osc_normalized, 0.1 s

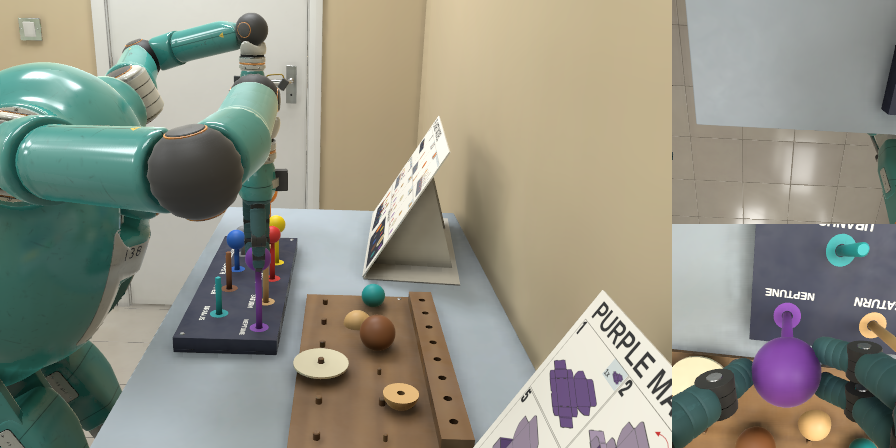R 364 -122 143, 1 -1 -100, -16 99 -1, 31, tips 0 -24 145, 12 24 147, -12 24 146. L 283 460 216, 0 0 -100, 0 -100 0, 126, tips 0 75 145, 12 -74 147, -12 -74 147. Base. Camera 482 -1042 508, 0 95 -32, 100 1 3

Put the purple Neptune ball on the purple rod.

[-0.001, -0.001, -0.019, 0.000, 0.000, 0.000, 0.75, 0.000, 0.000, 0.000, 0.000, 0.000, 0.000, 0.000, 0.000, 0.000, 0.000, 0.000, 0.000, 0.000, 0.000, 0.000, -1.00, 0.000, 0.000, 0.000, 0.000, 0.000, 0.000, 0.000, 0.000, 0.000, 0.000, 0.000, 0.000]
